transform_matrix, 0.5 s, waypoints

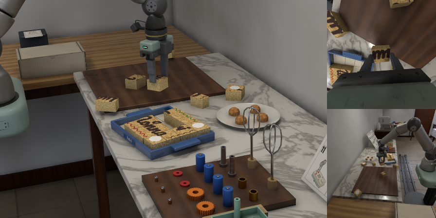R 545 -59 895, 0 -1 -100, 81 59 -1, 50. Base. Camera 112 -1575 1441, 26 89 -38, 95 -30 -5
matrix: -0.586 0.810 0.000 0.545 0.810 0.586 -0.013 -0.059 -0.010 -0.008 -1.000 0.895; gripper: 0.050
base: 0.000 0.000 0.000

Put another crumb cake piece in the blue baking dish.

matrix: -0.934 0.357 0.003 0.531 0.356 0.932 -0.073 -0.165 -0.028 -0.067 -0.997 0.906; gripper: 0.048
